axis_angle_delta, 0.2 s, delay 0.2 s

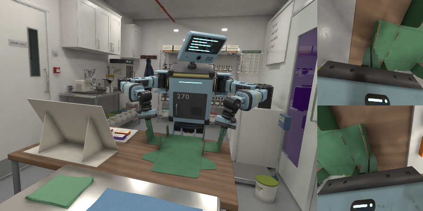R 501 -211 926, 1 19 -98, -1 -98 -19, 2. L 509 218 924, -1 -18 -98, -1 -98 18, 2. Base. Camera 1628 86 1280, -96 -21 -17, -22 97 4

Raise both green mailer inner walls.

right position: 0.0 3.3 5.5; rotation: -1.00 0.03 -0.01 9.6; gripper: 0.0
left position: 0.1 -3.5 5.6; rotation: 1.00 0.01 0.01 9.4; gripper: 0.0
base: 0.0 0.0 0.0
